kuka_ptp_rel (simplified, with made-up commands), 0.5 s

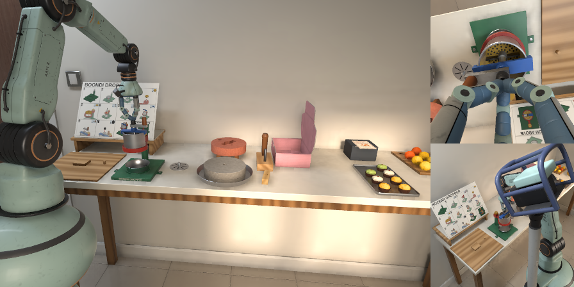R joints 2 9 103 0 60 -62, 440 -16 249, 1 0 -100, 50 87 0, 0, tips 0 -4 146, 5 4 146, -5 4 146. Torso joints 281. Base. Camera -555 -659 525, 91 26 -33, 28 -96 0

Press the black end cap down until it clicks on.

PTP_REL {A1 -0.04, A2 -2.77, A3 -0.89, A4 -0.01, A5 3.52, A6 0.05}
GRIP(46.5)
